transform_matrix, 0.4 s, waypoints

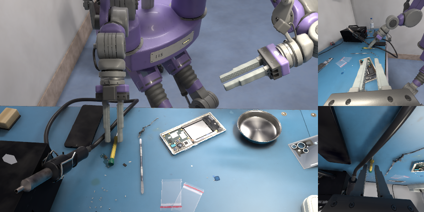R 292 -467 784, 49 -45 -74, 68 73 0, 22. L 432 -201 901, -47 -81 -34, -86 50 0, 21. Camera 764 -653 1365, -58 42 -70, 64 77 -7
right matrix: -0.544 0.679 0.492 0.292 0.505 0.734 -0.454 -0.467 -0.670 0.001 -0.743 0.784; gripper: 0.022
left matrix: -0.173 -0.864 -0.472 0.432 -0.296 0.503 -0.812 -0.201 0.939 -0.001 -0.343 0.901; gripper: 0.021

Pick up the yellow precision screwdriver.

right matrix: -0.546 0.680 0.490 0.295 0.507 0.734 -0.453 -0.468 -0.668 0.001 -0.745 0.776
left matrix: -0.173 -0.864 -0.473 0.432 -0.295 0.503 -0.812 -0.200 0.940 -0.001 -0.342 0.901
